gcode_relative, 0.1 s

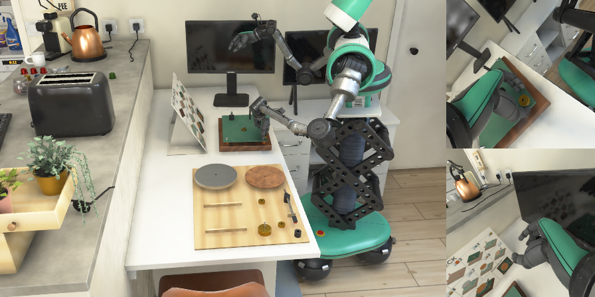R 604 -199 382, 59 50 -64, 65 -76 1, 20, tips 14 23 124, 15 71 126, 7 44 74, -10 40 66, -22 39 59. L 391 130 75, 1 -1 -100, 4 100 -1, 42, tips 15 -18 124, 23 -75 126, 7 -75 125, -10 -40 66, -22 -39 59. Base. Camera 184 1952 1034, 19 -85 -49, -98 -21 -2

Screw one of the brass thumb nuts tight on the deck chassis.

T1 G91 G1 X0.0 Y0.0 Z0.0 A0.0 B0.0 C0.0 S19.8
T2 G91 G1 X3.6 Y-4.1 Z0.2 A0.0 B0.0 C0.0 S41.5
